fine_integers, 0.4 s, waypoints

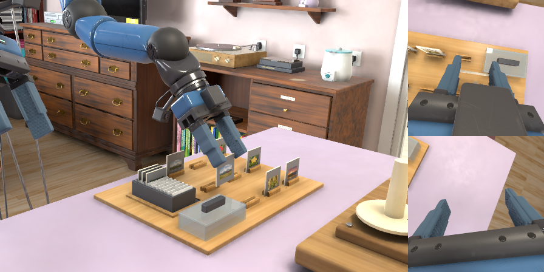R 586 -228 207, 59 2 -81, 44 -85 30, 94. L 680 108 105, 65 -1 -76, -8 -100 -5, 49. Camera 1096 -548 378, -56 78 -30, 81 59 4
58583,-22843,20684,27364,7914,8934,9400,68029,10781,10506,-29263,1451,-10771,4928

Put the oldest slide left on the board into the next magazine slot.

58535,-22861,20713,27361,7912,8943,9400,60381,5318,11764,-28371,1889,-10569,4541
